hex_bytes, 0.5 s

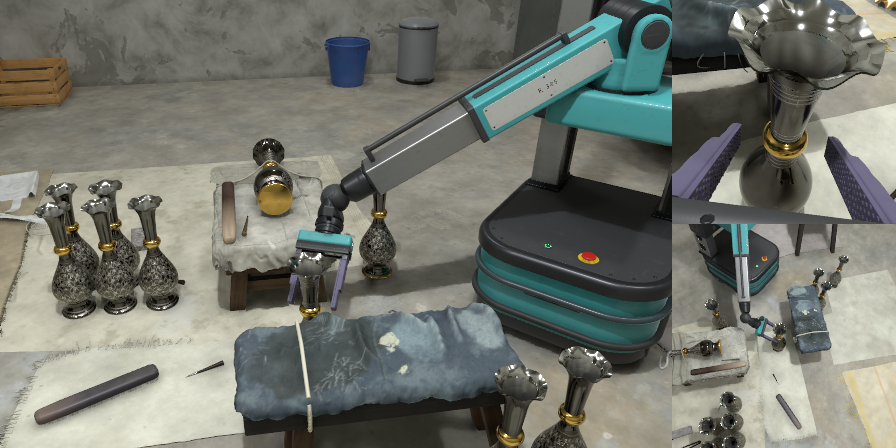R -56 803 1084, -19 59 -78, -97 0 24, 90. Camera 1023, 0 48 87, 100 0 0

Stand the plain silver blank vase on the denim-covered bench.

7FA80F96C80C8047EE6A0
